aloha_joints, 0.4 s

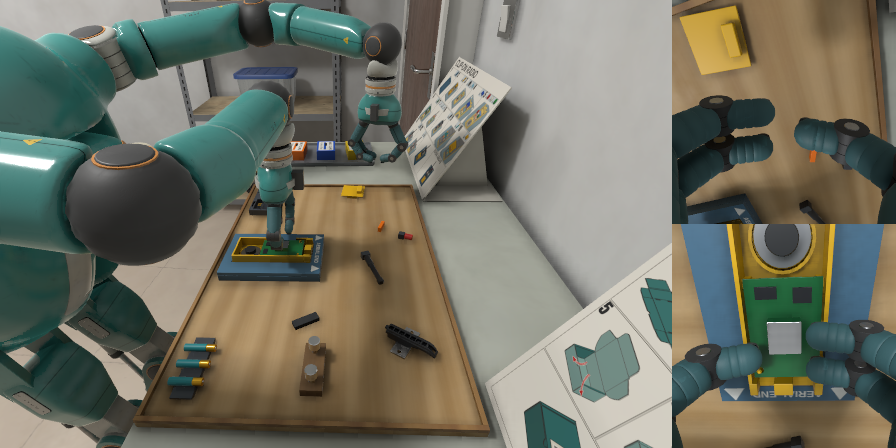R joints 99 32 -71 98 85 -92 -4, 428 17 57, -1 -2 -100, -2 100 -2, 24, tips 0 -21 129, 12 20 131, -12 20 131. L joints 110 56 -90 69 -76 83 14, 612 236 115, 0 0 -100, 94 -35 0, 11, tips 0 15 130, 12 -13 131, -12 -14 130. Torso joints 437. Base. Camera 553 -517 430, -4 84 -54, 100 4 -2
[1.919, 0.981, -1.563, 1.196, -1.325, 1.441, 0.246, 0.09, 0.000, 0.015, 0.130, 0.012, -0.013, 0.131, -0.012, -0.014, 0.130, 1.721, 0.560, -1.246, 1.717, 1.480, -1.612, -0.077, 0.19, 0.000, -0.021, 0.129, 0.012, 0.020, 0.131, -0.012, 0.020, 0.131, 0.437, 0.000, 0.000, 0.000]

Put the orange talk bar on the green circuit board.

[1.919, 0.981, -1.563, 1.195, -1.325, 1.441, 0.246, 0.08, 0.000, 0.015, 0.130, 0.012, -0.013, 0.131, -0.012, -0.014, 0.130, 1.733, 0.563, -1.235, 1.720, 1.494, -1.624, -0.075, 0.20, 0.000, -0.022, 0.129, 0.012, 0.020, 0.131, -0.012, 0.020, 0.131, 0.437, 0.000, 0.000, 0.000]
